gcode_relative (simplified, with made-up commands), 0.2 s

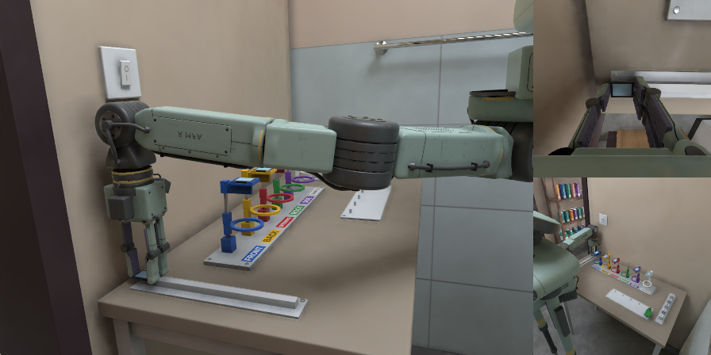R 782 363 34, 0 0 -100, -100 -7 0, 37. Base. Camera 313 834 324, 42 -88 -22, -90 -42 -5

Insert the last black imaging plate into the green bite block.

G91 G1 X-3.1 Y0.4 Z15.0 A0.0 B0.0 C0.0 S34.0
